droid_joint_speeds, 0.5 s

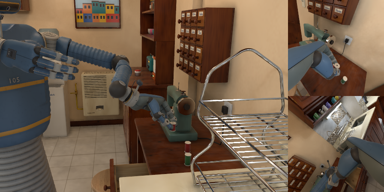R joints 146 39 39 143 4 42 32, 564 4 1285, 24 93 -27, 95 -28 -11, 154, tips 26 -17 196, 37 167 199, 7 168 200, -22 168 194. L joints 72 38 95 92 22 101 -15, 845 390 951, 70 9 -70, 12 -99 0, 6, tips 27 -52 197, 29 -97 199, 11 -72 102, -18 -68 90. Torso joints 308. Camera 1450 -635 1431, -58 77 -27, 80 60 1

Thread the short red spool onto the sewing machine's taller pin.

[0.00, 0.00, 0.00, 0.00, 0.00, 0.00, 0.00, 0.00, 0.000, 0.000, 0.000, 0.000, 0.000, 0.000, 0.000, 0.000, 0.000, 0.000, 0.000, 0.000, 0.13, 0.39, 0.10, 0.43, 0.15, 0.16, -0.08, 1.00, 0.000, 0.000, 0.000, 0.000, 0.000, 0.000, 0.000, 0.000, 0.000, 0.000, 0.000, 0.000, -0.001]
